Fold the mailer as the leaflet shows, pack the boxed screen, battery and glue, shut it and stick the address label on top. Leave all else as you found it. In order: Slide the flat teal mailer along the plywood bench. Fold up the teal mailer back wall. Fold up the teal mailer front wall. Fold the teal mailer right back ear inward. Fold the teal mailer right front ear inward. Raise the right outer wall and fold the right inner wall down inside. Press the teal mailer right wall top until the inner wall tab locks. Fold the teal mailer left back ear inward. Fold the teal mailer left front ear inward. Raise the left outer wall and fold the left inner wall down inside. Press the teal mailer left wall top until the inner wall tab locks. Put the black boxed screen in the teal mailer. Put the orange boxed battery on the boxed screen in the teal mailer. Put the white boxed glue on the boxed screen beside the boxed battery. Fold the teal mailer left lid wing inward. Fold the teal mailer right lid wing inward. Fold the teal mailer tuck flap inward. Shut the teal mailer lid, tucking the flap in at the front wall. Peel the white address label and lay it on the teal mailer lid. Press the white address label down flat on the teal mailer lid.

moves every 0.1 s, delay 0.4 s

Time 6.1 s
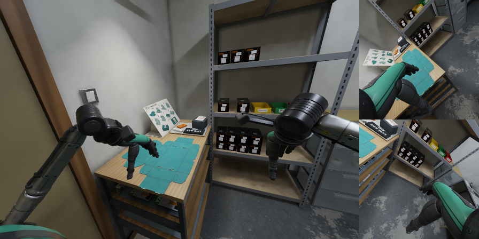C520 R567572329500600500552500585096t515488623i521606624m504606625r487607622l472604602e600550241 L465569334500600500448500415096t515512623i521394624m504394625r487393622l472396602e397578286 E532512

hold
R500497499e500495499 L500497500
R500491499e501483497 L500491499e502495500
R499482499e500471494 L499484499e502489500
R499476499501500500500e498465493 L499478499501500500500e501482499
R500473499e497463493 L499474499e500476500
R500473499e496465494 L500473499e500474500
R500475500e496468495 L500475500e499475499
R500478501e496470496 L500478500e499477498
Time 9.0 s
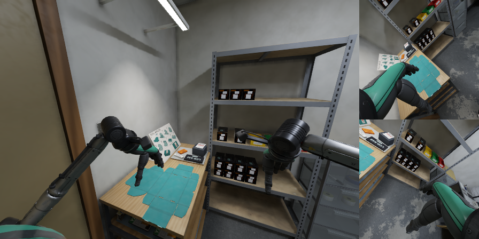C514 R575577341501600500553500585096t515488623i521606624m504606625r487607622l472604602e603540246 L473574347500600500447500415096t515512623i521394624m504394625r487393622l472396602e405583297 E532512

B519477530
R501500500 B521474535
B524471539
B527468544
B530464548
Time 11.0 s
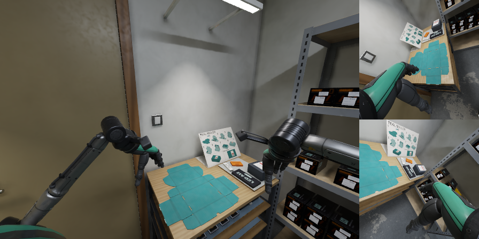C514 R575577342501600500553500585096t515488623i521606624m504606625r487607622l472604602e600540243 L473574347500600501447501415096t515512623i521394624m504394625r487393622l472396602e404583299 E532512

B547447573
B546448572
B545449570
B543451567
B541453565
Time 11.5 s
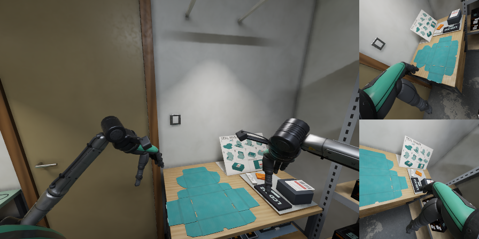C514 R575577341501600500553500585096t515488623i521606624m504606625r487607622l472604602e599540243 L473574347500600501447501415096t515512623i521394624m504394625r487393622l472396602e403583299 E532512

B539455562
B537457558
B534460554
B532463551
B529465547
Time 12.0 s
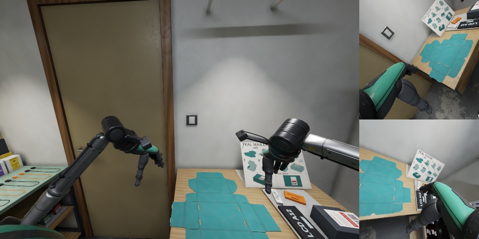C514 R575577341501600500553500585096t515488623i521606624m504606625r487607622l472604602e600540243 L473574347500600501447500415096t515512623i521394624m504394625r487393622l472396602e403583299 E532512

B526468543
B523472538
B521476533
B517479528
B514482523
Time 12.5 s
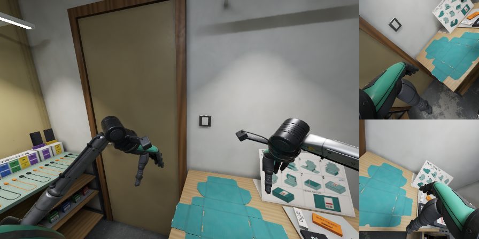C514 R575577341501600500553500585096t515488623i521606624m504606625r487607622l472604602e602540246 L473574347500600500447500415096t515512623i521394624m504394625r487393622l472396602e405583297 E532512

B511486518
B508491513
B504495507
hold
hold
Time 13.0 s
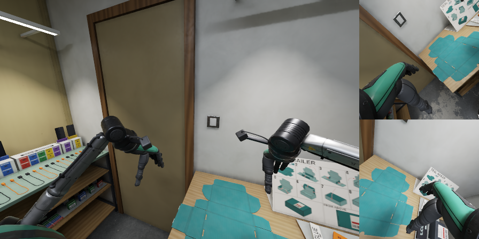C514 R575577341501600500553500585096t515488623i521606624m504606625r487607622l472604602e602540245 L473574347500600500447500415096t515512623i521394624m504394625r487393622l472396602e405583297 E532512

hold
hold
hold
E499501
E489514
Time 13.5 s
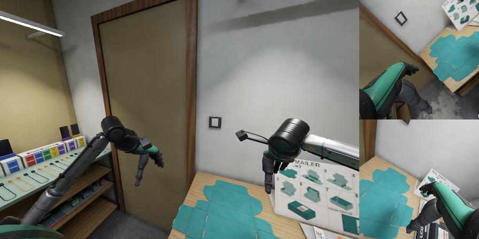C514 R575577341501600500553500585096t515488623i521606624m504606625r487607622l472604602e603540246 L473574347500600500447500415096t515512623i521394624m504394625r487393622l472396602e406583297 E532512

E467541
E440576
E417605
E406619
E409615
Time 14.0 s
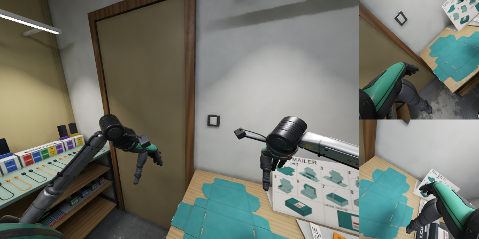C516 R573576343501600500551500586096t515488623i521606624m504606625r487607622l472604602e602539248 L470573346500600500449500414096t515512623i521394624m504394625r487393622l472396602e404582295 E531514

E428592
E455556
hold
hold
hold
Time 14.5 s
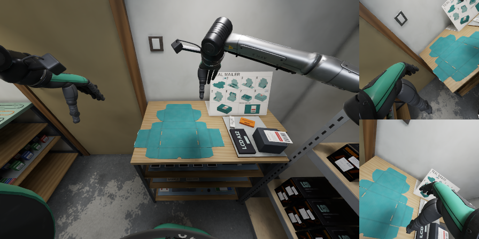C547 R517563365501600500510500599096t515488623i521606624m504606625r487607622l472604602e584526291 L423560325500600500490500401096t515512623i521394624m504394625r487393622l472396602e384569250 E506545

hold
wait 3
R498501499499500502500
R492505496497500506500
R485509492495501511500
R477512488492502517500
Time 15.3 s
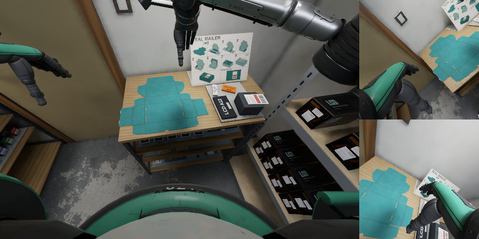C555 R501560368501600500499500600096t515488623i521606624m504606625r487607622l472604602e576523302 L412557317500600500501500400096t515512623i521394624m504394625r487393622l472396602e382566239 E500553

R470514483488502523500e505516499
R465513479485504528500e505519499
R461509476481507533500e505525498
R458504473476509538500e507530496
R458494473470512543500e508531494
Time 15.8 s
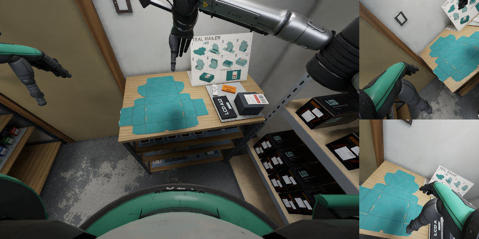C555 R493564363481598491500510600096t515488623i521606624m504606625r487607622l472604602e576527302 L412557317500600500501500400096t515512623i521394624m504394625r487393622l472396602e382566239 E500553

R462485476464516546500e508536492
R471474482459519548500e508539489
R483467492453521550500e509542485
R498463506447523551500e509542481
R516466521441524552500e510543477
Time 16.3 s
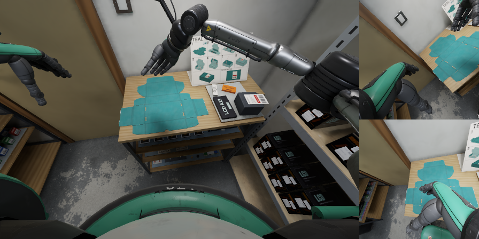C555 R469565349423553464495551586096t515488623i521606624m504606625r487607622l472604602e579540301 L412557317500600500501500400096t515512623i521394624m504394625r487393622l472396602e382566239 E500553

R532471533437524554500e509541475
R544477541438522554500e507535476
R547480542444518551500e503527480
R545484539450514547500e498520486
R540489535454512544500
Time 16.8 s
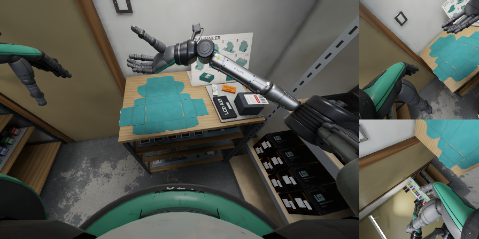C555 R464545350410457496458585532096t515488623i521606624m504606625r487607622l472604602e584561292 L412557317500600500501500400096t515512623i521394624m504394625r487393622l472396602e382566239 E500553

R536498531456511541500e493512494
R531509526456509539500e493511494
R526521520455507536500e493510495
R520529512455505534500e493510495
R512535503455503531500e494509495
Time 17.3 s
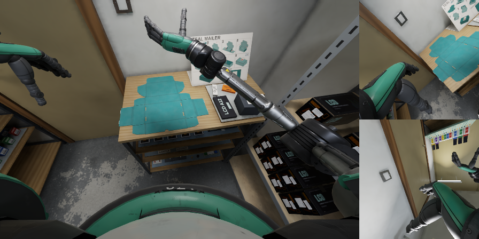C555 R491535376481447583402518490096t515488623i521606624m504606625r487607622l472604602e585573284 L412557317500600500501500400096t515512623i521394624m504394625r487393622l472396602e382566239 E500553

R506538495456501528500e494508495
R502540488458500524500e495508494
R503543485460500519500e497509493
R510548483462501514500e499510491
R520555483464501510500e502511487
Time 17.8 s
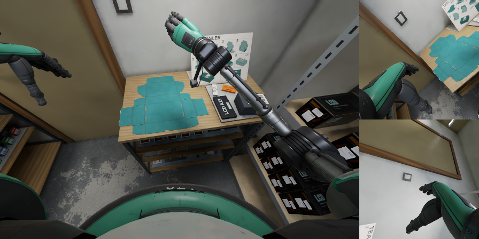C555 R503552384502525597411457513096t515488623i521606624m504606625r487607622l472604602e582578281 L412557317500600500501500400096t515512623i521394624m504394625r487393622l472396602e382566239 E500553

R531561483467501505500e504512483
R539563482470500501500e506512480
R542561480474499500500e507511480
R540554478477499500500e508509480
R534545478481498500500e507507483
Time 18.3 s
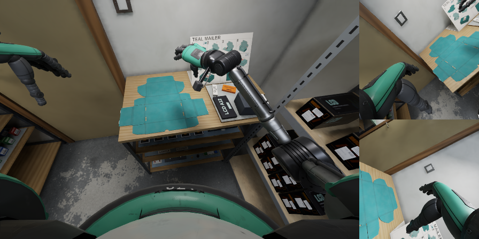C555 R509580374489581558425455548096t515488623i521606624m504606625r487607622l472604602e582583276 L412557317500600500501500400096t515512623i521394624m504394625r487393622l472396602e382566239 E500553

R526534481486498501500e505505486
R519524485490498501500e504504490
R512514490493499500500e502502494
R506507495
hold
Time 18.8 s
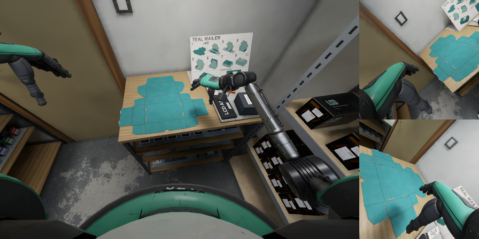C555 R529610361487597519424478561096t515488623i521606624m504606625r487607622l472604602e585589266 L412557317500600500501500400096t515512623i521394624m504394625r487393622l472396602e382566239 E500553

hold
R500499500
hold
hold
L502511503501504500500
L504524507503509499500
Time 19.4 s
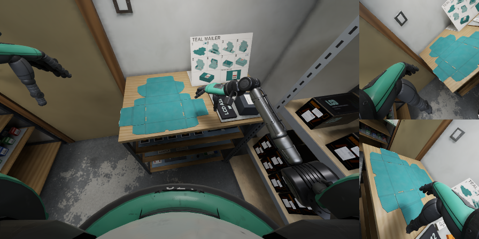C555 R533615357487599511423483562096t515488623i521606624m504606625r487607622l472604602e586590262 L412557317500600500501500400096t515512623i521394624m504394625r487393622l472396602e382566239 E500553

L506535511503511499500
L508540514503511499500
L509544515503511499500
L509546516504511499500
L510547516504511499500
R500500500 L510547516504511500500
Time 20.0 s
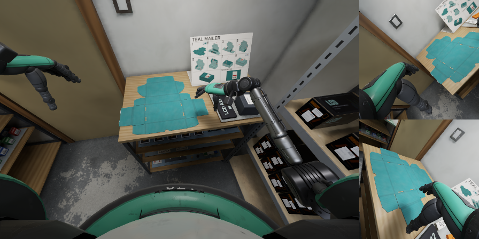C555 R533615357487599511423483562096t515488623i521606624m504606625r487607622l472604602e587590262 L414566320501600503490503401096t515512623i521394624m504394625r487393622l472396602e386573236 E500553

L510547516504511500500
L509547516504511499500
L509545515503510499500
L508540513503510499500
L506532511504511499500
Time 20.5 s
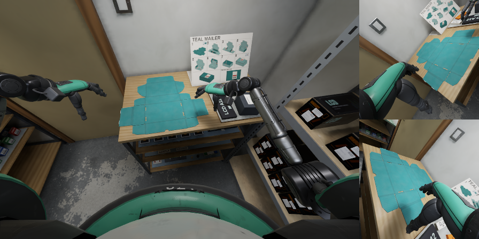C555 R533615357487599511423483562096t515488623i521606624m504606625r487607622l472604602e587590262 L419590329504600508470509405096t515512623i521394624m504394625r487393622l472396602e393582230 E500553

L504525508504510499500
L502514505502506499500
hold
hold
hold
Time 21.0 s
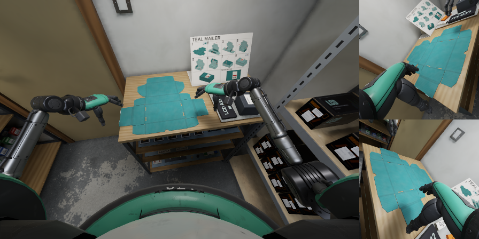C555 R533616357487599511423483562096t515488623i521606624m504606625r487607622l472604602e587590262 L424612337508599513452515414096t515512623i521394624m504394625r487393622l472396602e397586230 E500553

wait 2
Lt517491502i501493497m500497500
Lt548461497i502480490m500484497r499493498l499498499
Lt560431479i504471482m500471491r498479491l496494496
Lt539411459i505469476m500462481r496474486l492488490
Lt500419455m500470481r496472481l490486487
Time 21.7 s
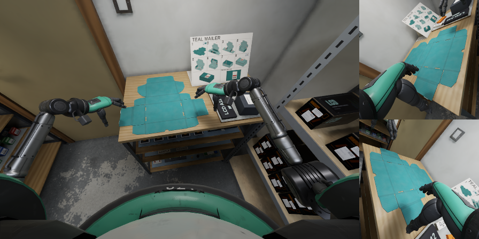C555 R533616357487599511423483562096t515488623i521606624m504606625r487607622l472604602e587590262 L425615339509599514447517417096t515512623i521394624m504394625r487393622l472396602e397586231 E500553

Lt482448469m500484488l492487487
Lt481475485i501495494m500492493r499490491l495491490
Lt489491495r499496495
Lt493496499
Rt517509502i501507497m500503500r500501500 Ll499497496
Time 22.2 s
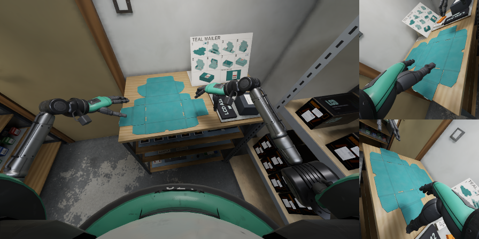C555 R533615357487599511423483562096t515488623i521606624m504606625r487607622l472604602e586590262 L424615339509599514447517417049t577422590i526362603m504354609r484366608l465387596e397586231 E500553

Rt548539497i502520490m500516497r499508497l499502499 Lt498499500r500499499
Rt560569479i504529482m500529491r498521491l496506496 Lt501500500
Rt539589459i505531476m500538481r496526486l492512490
Rt500581455m500530481r496527481l491514487 Lt499500500
Rt482552469m501516488r497517486l492513487 Lt499500500
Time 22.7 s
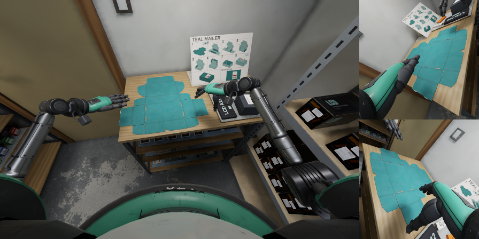C555 R533615357487599511423483562096t518489624i521607624m504607625r487607622l472604602e587590262 L424615339509599514447517417028t556396575i526360601m504346602r482356598l461380589e397586231 E500553

Rt481525484i501505494m501507493r499510491
Rt489509495r499505495
R500502500t493504499 L501502500501500500500
R500512502501499502500l499503496 L502516502502500499500
R499525503502499503500t498501500 L504532504503500498500i500497496
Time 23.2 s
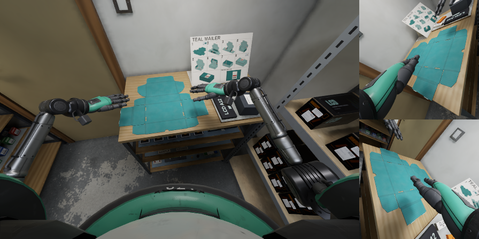C555 R533615357487599511423483562041t573588583i526639603m504649607r483637605l464615594e587590262 L424615339509599514447517417028t556396575i526360601m504346602r482355597l461380588e397586231 E500553

R499536505502500503500 L505545506504500498500
R499542506502500503500 L505552506504500498500
R499545507503500503500 L505555506504499498500
R499547506503500503500 L505552505504499498500
R498546505503500503500t501500500 L504544503504499498500
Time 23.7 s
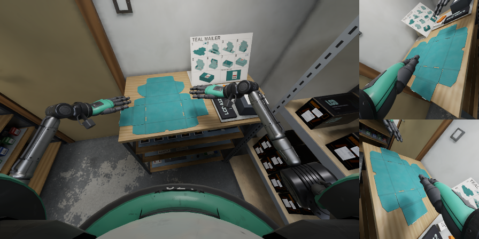C555 R533621358484598512423480561027t556604575i526640601m505653602r482645598l461620589e586591261 L425622340511598517448520417028t555396574i526360601m504346602r482355597l461379588e400588230 E500553

R499542504503500503500 L502536502504499498500
R499535503503500503500 L501526501503500499500
R499528502502500502500t497501500 L500517500
R500521502501500501500t496501500 L500509499i501498497m501503503
R501516501t497501500 Li501499498m501503503
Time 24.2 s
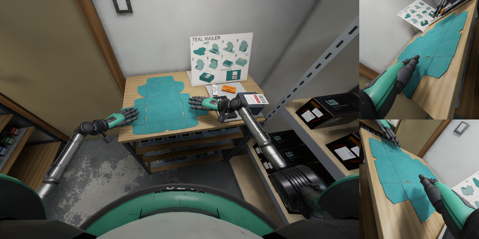C555 R532644361479596516424473559027t556604574i526640601m505653602r482645598l461620588e579594261 L428649344515596524449528418028t555396574i526360601m504346602r482355597l461379588e409594231 E500553

R500509501t502499500i500503496 L500505499m501503503
R500505500t502499500i500502497 Li501500498m501502501
Li501500498
R499503500499500499500i500501497m499499501 Li501500498m500502502r500501501
Ri500501497 Li501500498
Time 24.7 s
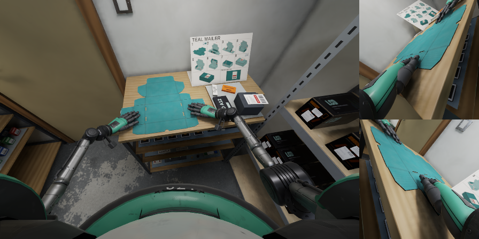C555 R531658363475595519425469558027t553605574i527642599m505653602r482645598l461621588e573595264 L429656345517594528450533420030t555396574i526357597m504345601r482355597l461379588e412596233 E500553

Ri500501497 Li501503502m500503504
R501502498i500501497m499499502 L501503497i501503501m500502503r500502502
R504503486i500501496 L505503486i501502500m500503503
R508505472 L509504471i502501498m500503504
R511504459i501499499 L512503458i502500497m501504505e501498461
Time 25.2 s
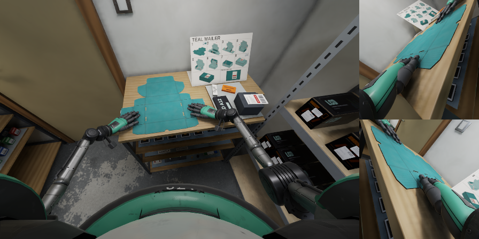C555 R531659363474594520425467558029t555604574i527643598m504654601r482645597l461621588e573595264 L429656345517594528450533420031t555396574i526356596m504345599r482354596l461379588e412596233 E500553

R513503451i501501496m501496504 L513503450m502504505
R513503448i501500500m502496505r501498502l500502497 L513503447m502506506r501503504l500498497
R511503449m502496505 L512502449i499500502m502506507r502503504
R509503455i500501500m502495506r501498503l499502496 L510502455i499501504m502506507
R507503463i500500502m502496504r501497503l499502496 L508503463
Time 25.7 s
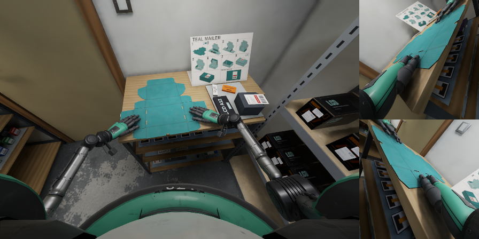C555 R534659353474595520425468558031t555604574i526644594m503656599r482646596l460621587e578598252 L432656335516595528451533419031t555396574i527356594m503344599r481354596l460379588e413596222 E500553

R504502478l499502496 L505503477i499502504m502507508
Ri499498504m502495506r501497503 Li499501502r501503504
R500503497m502494507r501497503l500500499 Lm502507508
Li500501502r501503503
R499501498m502493507r501497504 L500501499m502507508
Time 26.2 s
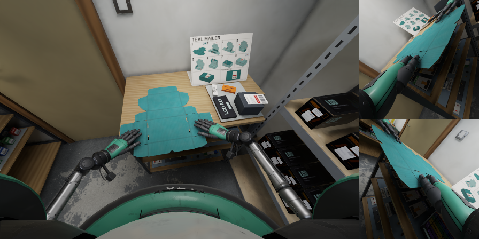C555 R540659330474594521426467558031t555604574i527645593m504656599r482646596l460622587e586598230 L437656312516594529451533419031t555396574i527356595m504345600r482354597l461379588e414590201 E500553

R500493498m502493507r501497504l500502498 L500492499m502508508
R499484497i500499501m502494507r501497504l500502497 L499483501i500501501
R492482491499498498500m502495506r500499501 L491482512498501500500i500499498r499500500
R482486483499497498500m500502499r499502498l499502497 L482487525500502499500i500499498m500498498r499498498e490505522
R473492475499497499500m499504495l499502497 L473493537501502499500i500500499m499495495
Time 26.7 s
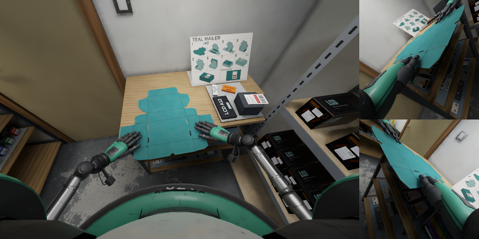C555 R540659328474594520426467558030t555604574i527644596m504654601r482645597l460620588e587598228 L437656309516594529451533419030t556396574i527356596m504346601r483355598l461379588e414589199 E500553

R468496470499497499500r500502498 L468496543502502499500m498494494
R466498468499496499500m499503497e491501479 L467497545
R466499467499496499500e489501480 L467498545502501499500
R466498467498496499500e488500480 L467498544502501499500
R467499467498496499500m499500499 L468498544502501499500
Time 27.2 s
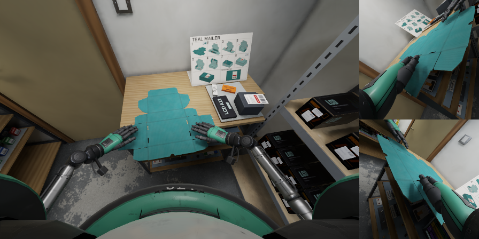C555 R534652321476595518423470556028t555604574i527643597m506651605r482644598l460621588e589596223 L430649318518595527449532420028t556396574i527356596m506350606r482356598l461379588e409590207 E500553

R470502472499497499500m500501498 L472502545502501499500
R474507478500498499500 L477507545502501499500
R482512487m500501498 L486512542503500499500
R490516494499499500500m500502497 L493515539503499499500
R495518499 L498513530502499499500
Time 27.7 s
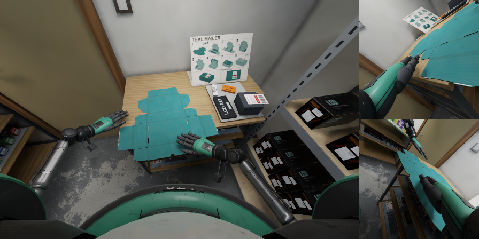C555 R518651305477596515419472552029t555604574i527643597m505654602r483645598l460621588e584596212 L415649340521593529447536423029t556396574i527357596m504347602r482355598l461379588e406592232 E500553

R498518500m500502497 L500507515
R500517501m500502497 L499503503501500500500
R500516501
R500513502m500503496 L507500501
R500507502r499501499 L523500507
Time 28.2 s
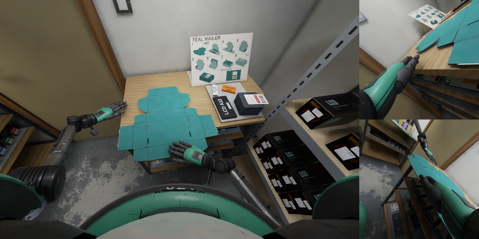C555 R508657296477597513417474550028t555604574i527643597m504652604r483645598l460621588e580597210 L407653363524591534448541426029t556396574i527357596m504347602r482355598l461379587e411588262 E500553

Rm500503495r499501498 L535501510499501500500
Rm500503496r499501498 L539501511
Rm500502496 L540500511500501500500
Rm499502496r499499501 L539500511501501500500
Rm499502496 L539500510501502500500
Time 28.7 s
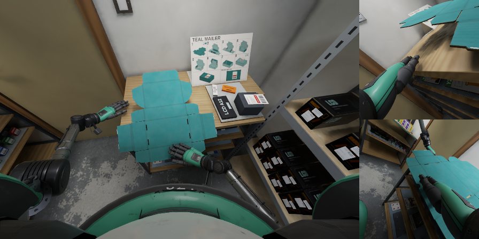C555 R507665297477596513417474549028t555604574i527643597m505651605r483645597l460621588e579598213 L411655366525591535448542426029t556396574i527357596m504347602r482355598l461378587e413588263 E500553

Rm499502495r500499502 L539500511
R500497500 L532500509500501500500
R501489498m500502496r500499502e498499493 L517500505
R501483497m500501500r500500499 Ll500500499
R499480499m500498503r499500500
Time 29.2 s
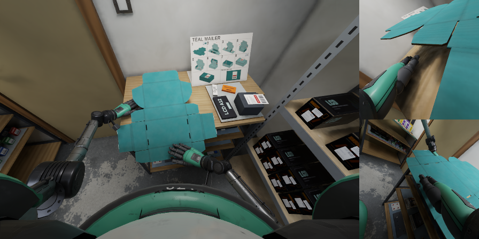C555 R507665297477596513417474549028t555604574i527643597m504652604r482646596l460621588e579598213 L432655372525591534446542427029t556396574i527357596m504347602r482355598l461378587e421591264 E500553

R497479501m500499502r499501499
R494476505r500501498 Ll499499499
R487479510500502500500r500502497 Ll499499499
R477486515501507501500r500500499 Li500500501
R467494519502512502500r500499501e467509504 Ll500499498
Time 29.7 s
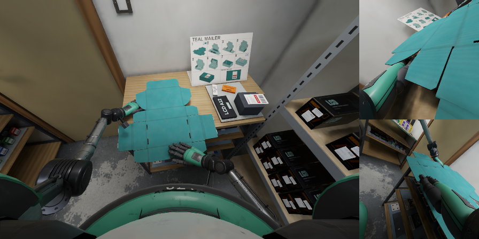C555 R507659296477596513417474550030t555604574i527643597m504654601r482644598l460621588e579597210 L440655374525591534445542428029t556396574i527357596m504347602r482355598l461380588e424592265 E500553

R461500523502515503500e466509509
R460503525503516503500e465508512
R462505524503515503500e463505512 Li500499499l500500499
R470509519502511502500e471503512 Li499500500l499497496
R483515511e489503514
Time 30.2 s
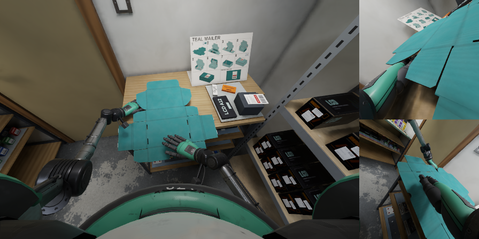C555 R498651302478596516423472557029t555604574i527643597m504654602r482646596l460621587e569600211 L440655374525591534445542428030t556396574i527356597m504347602r482355598l460379588e424592265 E500553

R493521505e502503513 Li500501501
R497523503e503502512
R499520502500500500500e500501508 Li501500499
R499515500m501497504l500501498e499501505 Li500499498
Re499501503 Li500499498
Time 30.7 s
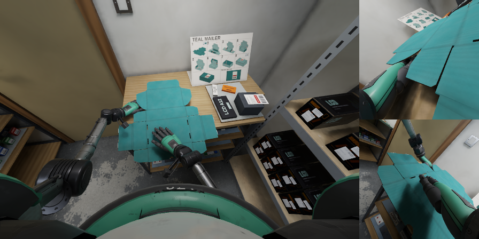C555 R481655313478595524438468571029t555604574i527643597m504654602r482645598l460621587e555603218 L440655374525591534445542428030t556396574i526357597m504347602r482355598l461380589e424592265 E500553

Rm501495506r501496505l500500499 Li500499499
Ri500497503l500500499
Ri500497504m501494507r501495506l500500499 L500497497499502501500i500501501
R500510498496500498500i500497504m501493508r501494507l500500498 L503491489498506502500i500500501
R500511498i500497504l500500498 L505485484497511503500
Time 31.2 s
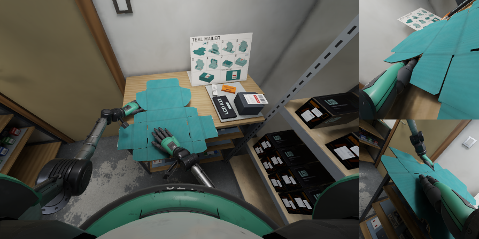C555 R480660315476593529439463570032t555604574i527645595m504657597r482648594l460623585e556604221 L440655374526591534445542428030t556396574i527357596m504347602r482355598l461380589e424592266 E500553

R500512498496500498500m500492509r501494507l500500498 L506482484496515503500t499499500
R500512498496500498500i499496504r500494507l500500497 L506481487496517504500t503500500i500502501
R500512498496500498500i499497503m500492509r500493508l500501497 L504482490496518504500i500503503
R500513498495500498500i499497503m500491510l500499499 L504483492496518505500t503501499i500500499e488487512
R500514498495500498500l500500497 L504485492497518506500t504501499
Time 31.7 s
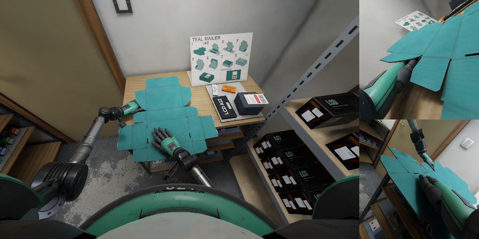C555 R480660315475592531440460570031t555604574i527645596m505656599r483647595l460623586e556603220 L441651370526592529439539431029t553396575i527356597m504347602r482355598l460380589e421592263 E500553

R501515498495500497500i500497503m500490511r500491510l500499502 L506488491497518506500
R501515498494500497500m500489512 L508491489497519506500t509502499
R501514498494500497500r500490511 L510494487497518506500t510503499
Ri500497504m500488513r501489512l500497504 L512498484498518505500
Rm500488513r501489512l500499502 L513503482499516504500
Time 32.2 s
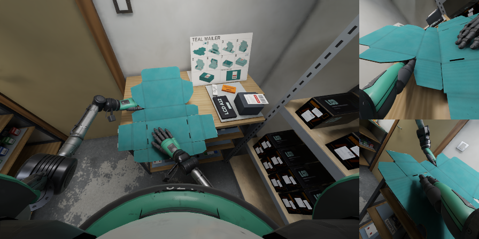C555 R479660315472589535443455568031t555604574i526643597m505656598r482648594l460623583e556603220 L443642364524596514417527451027t549394575i527357597m504347602r482355598l460380588e415587267 E500553

Rm500488513r501489511 L513507480500513503500t508502498
Rm500489511 L512511479501509502500t508502498
Rt501500500 L511514478502505501500t509503498
L508516480504502500500
Rl500500499 L505518483505500499500t507503500
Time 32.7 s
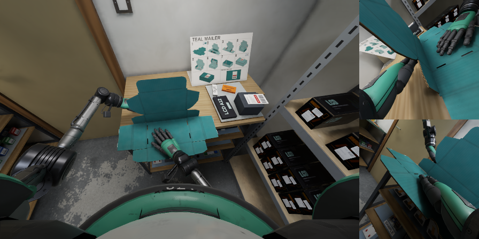C555 R478661315471589536444454568030t555604574i527644597m504654601r482645597l460622585e556603220 L447640356517599503404517479028t553395575i527357597m504347602r482355598l460379588e414584271 E500553

Rt499500501m501490509 L503518487505500498500
Ri500498502m501491509r501493507 L503517489504500499500t507504502
Rt498500501m501491508 L503515492t511506503
Rr502493507 Ll500498497
Ri501498502l500500501 Lt515508506
